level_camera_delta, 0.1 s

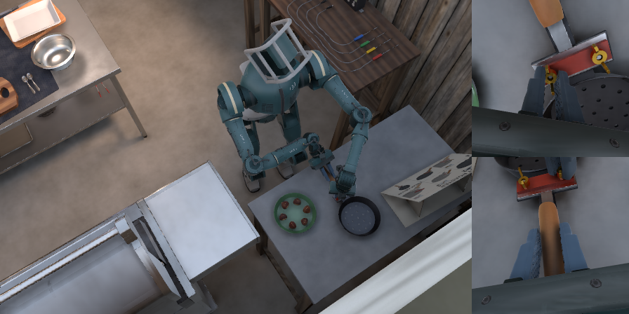R 335 1895 750, 45 58 -68, -84 1 -54, 23. L 364 1890 652, -1 100 0, 99 1 -12, 13. Base. Camera 2849, -5 91 41, 100 6 0

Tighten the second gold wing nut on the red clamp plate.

R500500500500499500477 L500500500500500500530 B500500500
